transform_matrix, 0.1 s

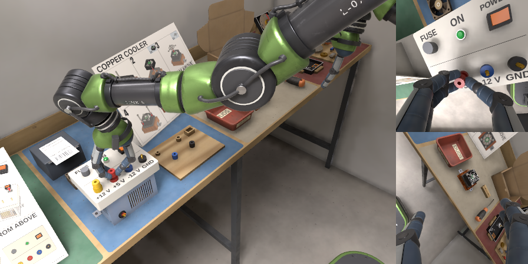R 491 -80 217, 57 14 -81, 80 -30 51, 126, tips 0 -75 146, 12 74 147, -12 74 147. L 535 611 144, 7 22 -97, -26 -94 -23, 7, tips 0 13 145, 12 -11 146, -12 -11 146. Base. Camera -64 722 703, 66 -41 -63, -57 -82 -7
right matrix: 0.169 0.804 0.570 0.491 0.943 -0.301 0.145 -0.080 0.288 0.513 -0.809 0.217; gripper: 0.126; thumb: 0.000 -0.075 0.146; index: 0.012 0.074 0.147; middle: -0.012 0.074 0.147
left matrix: 0.964 -0.256 0.069 0.535 -0.265 -0.938 0.223 0.611 0.008 -0.233 -0.972 0.144; gripper: 0.007; thumb: 0.000 0.013 0.145; index: 0.012 -0.011 0.146; middle: -0.012 -0.011 0.146
base: 0.000 0.000 0.000

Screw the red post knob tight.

right matrix: 0.169 0.804 0.570 0.491 0.943 -0.300 0.144 -0.079 0.287 0.513 -0.809 0.217
left matrix: 0.597 -0.782 0.181 0.533 -0.803 -0.580 0.138 0.613 -0.003 -0.227 -0.974 0.146; gripper: 0.000; thumb: 0.000 -0.002 0.139; index: 0.012 -0.003 0.143; middle: -0.012 -0.003 0.143
